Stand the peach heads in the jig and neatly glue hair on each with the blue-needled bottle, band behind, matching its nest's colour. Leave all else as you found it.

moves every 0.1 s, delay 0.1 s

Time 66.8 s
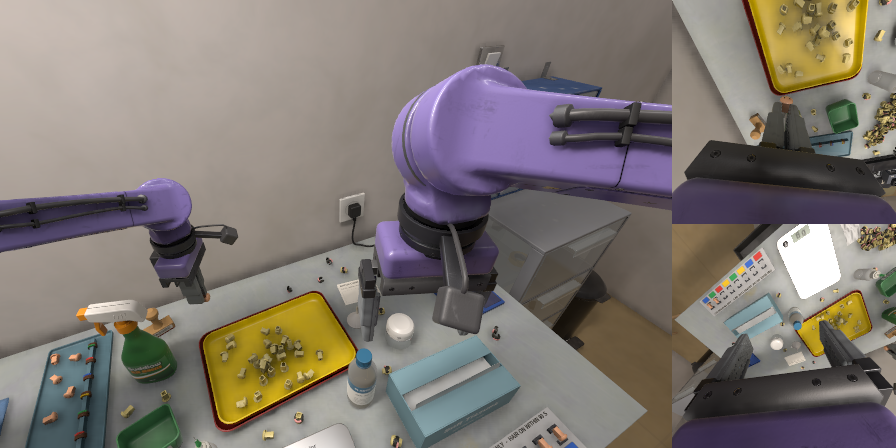C537 R519580306500600500400500493094e597531274 L430628356500600500507500400009e402543282

B489501449
B487501441
B485501435
B484501430
L501499499 B483501425
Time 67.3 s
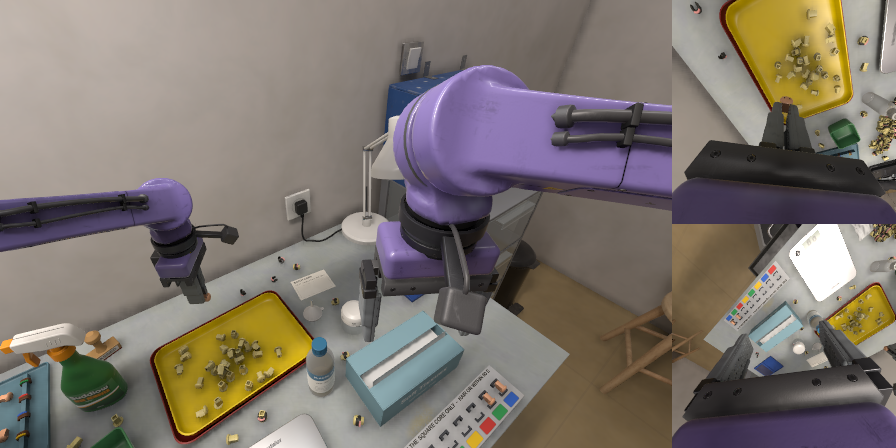C537 R519581306500600500400500493094e597531274 L430628356500600500507500400009e402543282

B482501420
B481502416
L501500500500501500500 B480502412
B480502411
R501499499 B480502412
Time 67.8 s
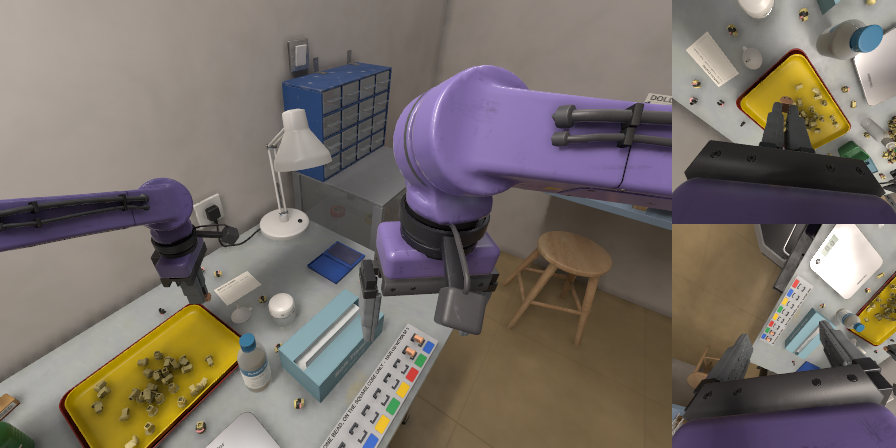C537 R519581306500600500400500493094e597531274 L430628356500600500507500400009e402543282

B480502412
L499500500 B480502413
B480502414
B481502417
B482502421
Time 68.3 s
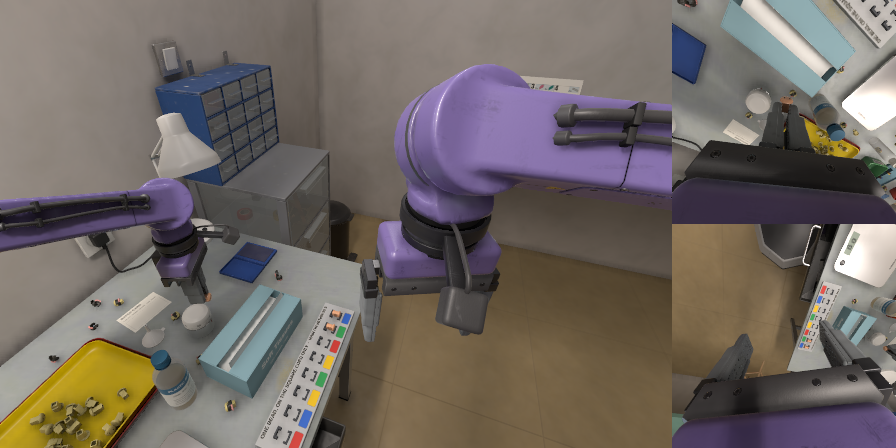C537 R519580306500600500400500493094e597531274 L430628356500600500506500400009e402543283

B484502426
L499500500 B485502431
B486501437
R499500500 B487501444
R499500500 L499500499 B489501451
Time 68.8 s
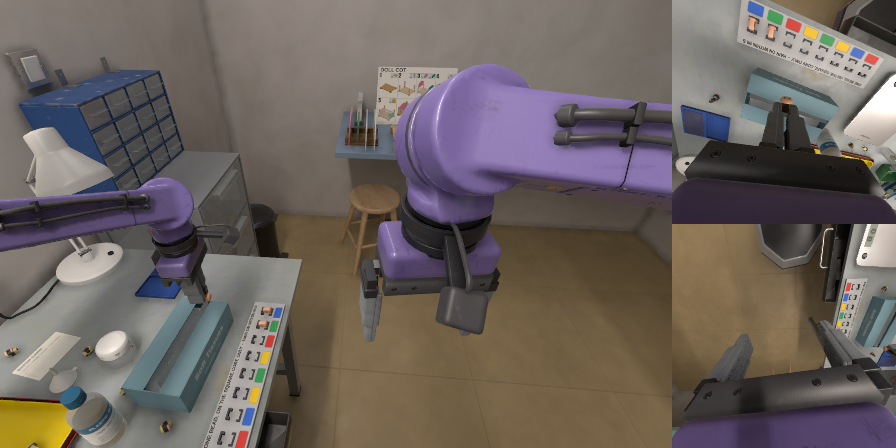C537 R519580306500600500400500493094e597531274 L430628356500600500506500400009e402543283

B491501459
L498500500 B493501467
L498500500500499500500 B495501476
B497501484
R498500500 L498500499
